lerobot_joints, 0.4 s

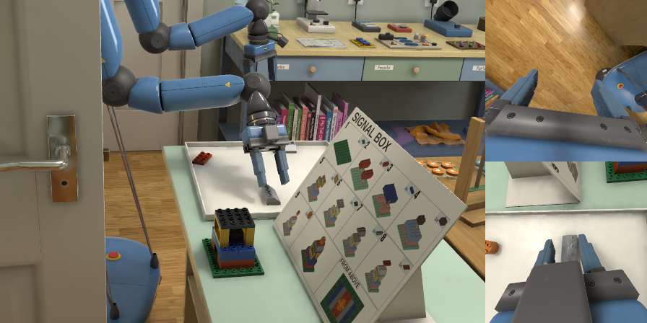R joints -4 9 90 -39 -84 69, 549 -327 54, 25 -61 -75, -92 -39 1, 44. L joints 17 13 99 2 -104 120, 522 342 80, 14 0 -99, -68 -73 -10, 94. Torso joints 657. Base. Camera 470 -1627 673, 0 91 -41, 100 3 7
{"right_j1.pos": -3.5, "right_j2.pos": 9.0, "right_j3.pos": 90.0, "right_j4.pos": -39.2, "right_j5.pos": -84.4, "right_j6.pos": 69.5, "right_grip.pos": 47, "left_j1.pos": 17.1, "left_j2.pos": 13.4, "left_j3.pos": 98.6, "left_j4.pos": 2.4, "left_j5.pos": -104.1, "left_j6.pos": 120.1, "left_grip.pos": 100, "t1.pos": 657.0, "forward.pos": 0.0, "left.pos": 0.0, "turn_left.pos": 0.0}

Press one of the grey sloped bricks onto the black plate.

{"right_j1.pos": 4.6, "right_j2.pos": -1.4, "right_j3.pos": 102.5, "right_j4.pos": -21.6, "right_j5.pos": -65.3, "right_j6.pos": 33.0, "right_grip.pos": 88, "left_j1.pos": 17.1, "left_j2.pos": 13.4, "left_j3.pos": 98.5, "left_j4.pos": 2.3, "left_j5.pos": -104.1, "left_j6.pos": 120.1, "left_grip.pos": 100, "t1.pos": 657.1, "forward.pos": 0.0, "left.pos": 0.0, "turn_left.pos": 0.0}
